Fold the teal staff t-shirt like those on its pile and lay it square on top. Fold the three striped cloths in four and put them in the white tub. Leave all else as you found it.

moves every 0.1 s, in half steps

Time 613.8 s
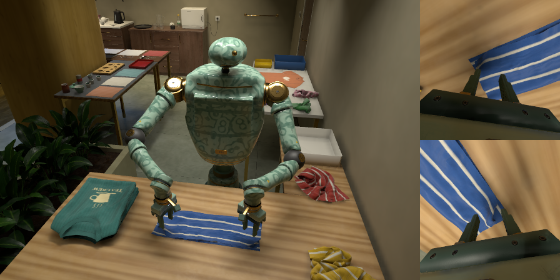C531 R453737471501600502450502413048e415666530 L540737459499600495431503572041e593683511

R524496498502464499500 L477496526496488502500
R524496498502464499500 L477496526498488501500
R524496498502464499500 L477496526498488501503
R526496498502464499500 L476498524496488502500
R526498498500464500500 L476498524496488502500
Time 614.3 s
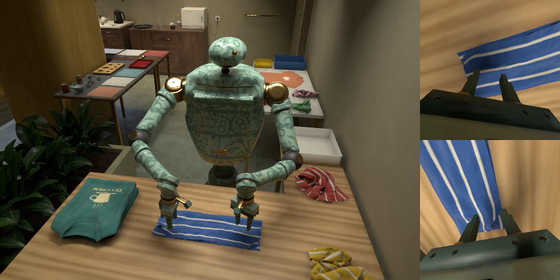C531 R460737470501600504482504402048e420666527 L534737465499600492423504564044e592686514

R526498498500464500500 L475498525496488502500
R526498498502462499500 L475498525496488502500
R526498498501464497500 L476500522496488502500
R526500498501464497500 L476500522496488502500
R528502497502464499500 L476500524496488502500
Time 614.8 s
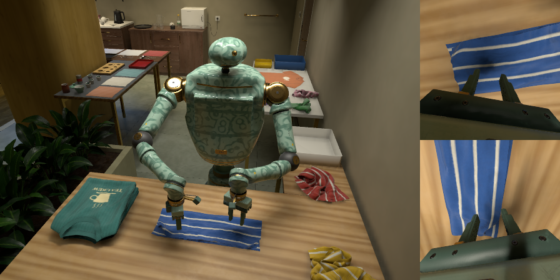C531 R467737469501600505517505402048e425667524 L527737471498599488416505554044e589689516

R528500497502464499500 L476502522496488502500
R528500497501464497500 L473502521497488504500
R528502497501464497500 L473502521497488504503
R528502497501464497500 L473502521496488502500
R527502495501462497500 L473502521496488502500
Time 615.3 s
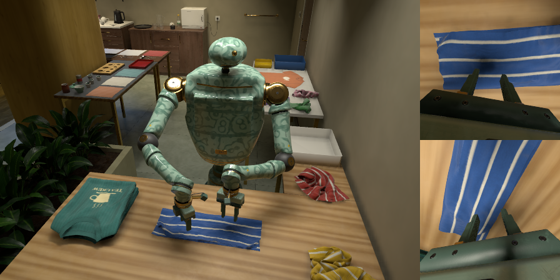C531 R474737468501600507550505413048e431668522 L520737477498599485410504544047e585692519

R528502494501464497500 L475502520496488502500
R528504494501464497500 L474504519495488503500
R529504496501464497500 L474504519495488503500
R529504496501464497500 L472504520497488504500
R528504494499464498500 L471504518497488504500
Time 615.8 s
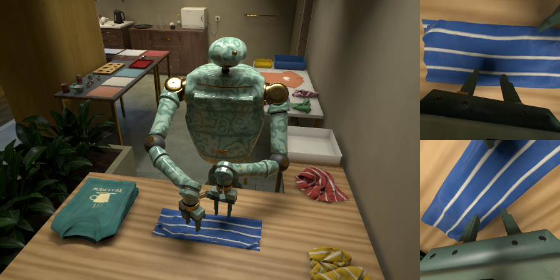C531 R482739466501600508576504435048e439668519 L513739482497598482406503533047e580694522

R530506493501464497500 L471506518497488504500
R531506495501464497500 L471506518496490502500
R531506495500464496500 L471508518496488502503
R530506493500464496500 L471508518496488505500
R530508493501464497500 L471508518496488505500
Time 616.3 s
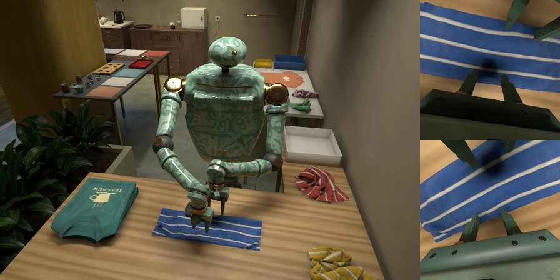C531 R490741464502599510594502465048e449668517 L505741487496597478403501522050e574696526

R532508492501464497500 L470508516497488504500
R530506493500466496500 L471506513497490504500
R516504496499478498500 L484504508496494502500
R506500499
L499500503500500500500
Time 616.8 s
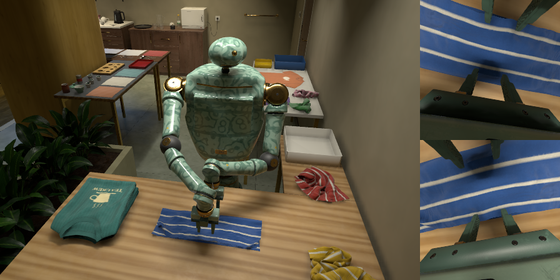C531 R495742463501599510599500484048e457668516 L500742489496597476401500516050e569697528

hold
R498502501 L500502500502500499500
R497518504496500500500 L500516500511500499500
R498532505493500499500 L499530503517500498500
R498536505 L499532503512500498500
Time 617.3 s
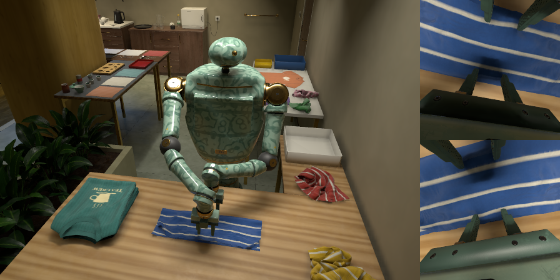C531 R495747464502600507599500484048e456670517 L500747489498599484401500516050e568697528

R499530503 L500526500
R501522502 L500518500
R501516502 L501514502
hold
R500502500 L500502500
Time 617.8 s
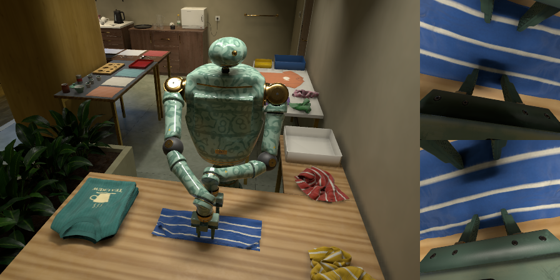C531 R495751464502600507599499484048e459671518 L500751489498599485401500516050e567696528

hold
hold
L500502500
R500504500
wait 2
R500504500500500500493 L500502500500500500490
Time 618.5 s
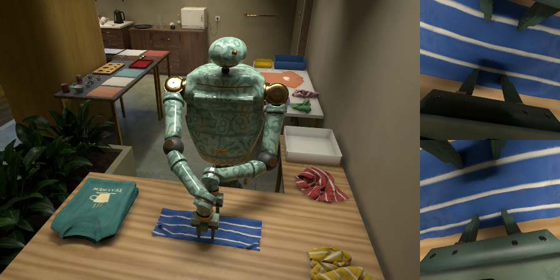C531 R495751464501600507599500484048e460671518 L500751489498599484401500516050e567696527

L500502500500500500490
hold
L500502500500500500503
R498504501500500500493 L500502500500500500495
hold
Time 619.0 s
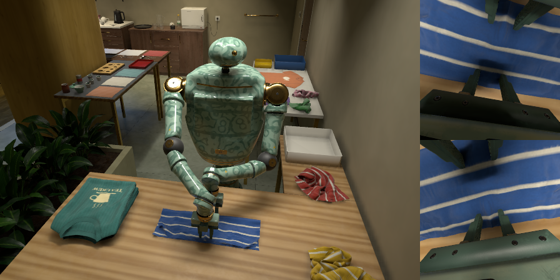C531 R495751464501600507599500484035e460671518 L500751489497599484401500516037e567696527

hold
hold
R501504502500500500492 L500502500500500500492
hold
hold
